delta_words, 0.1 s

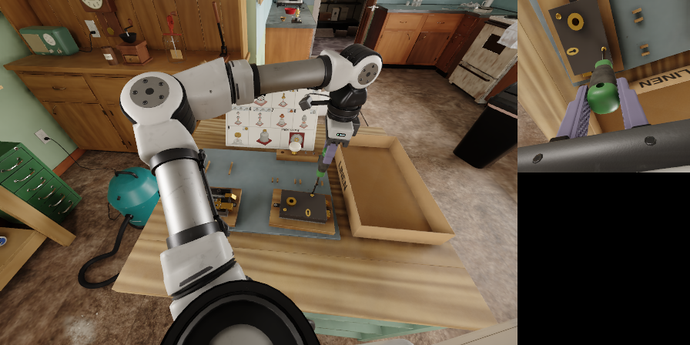R 188 360 407, 0 100 1, 19 -1 98, 31. Base. Camera 613, 0 73 69, 100 0 0

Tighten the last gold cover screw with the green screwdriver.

R down 4 tipaway 0 close 9 B500500500
